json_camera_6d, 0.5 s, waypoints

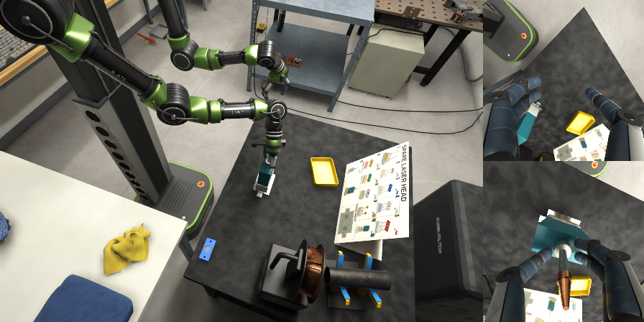R 114 -3 1048, -4 53 85, -9 -85 52, 33, tips 0 -26 145, 12 24 147, -12 24 146. L 154 -310 1180, -4 56 83, 92 -30 24, 67, tips 0 43 145, 12 -42 146, -12 -42 146. Base. Camera 1054, 4 -56 -83
{"right": {"position": [0.114, -0.003, 1.048], "rotation": [-0.996, 0.053, -0.077, -0.086, -0.849, 0.522], "gripper": 0.033, "thumb": [0.000, -0.026, 0.145], "index": [0.012, 0.024, 0.147], "middle": [-0.012, 0.024, 0.146]}, "left": {"position": [0.154, -0.310, 1.180], "rotation": [-0.386, -0.774, 0.501, 0.922, -0.301, 0.244], "gripper": 0.067, "thumb": [0.000, 0.043, 0.145], "index": [0.012, -0.042, 0.146], "middle": [-0.012, -0.042, 0.146]}, "base": [0.000, 0.000, 0.000]}

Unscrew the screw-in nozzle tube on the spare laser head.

{"right": {"position": [0.113, -0.003, 1.047], "rotation": [-0.332, -0.782, 0.527, 0.942, -0.308, 0.135], "gripper": 0.034, "thumb": [0.000, -0.025, 0.145], "index": [0.012, 0.024, 0.147], "middle": [-0.012, 0.024, 0.146]}, "left": {"position": [0.155, -0.310, 1.181], "rotation": [-0.386, -0.774, 0.502, 0.922, -0.302, 0.243], "gripper": 0.068, "thumb": [0.000, 0.043, 0.145], "index": [0.012, -0.042, 0.146], "middle": [-0.012, -0.042, 0.146]}, "base": [0.000, 0.000, 0.000]}
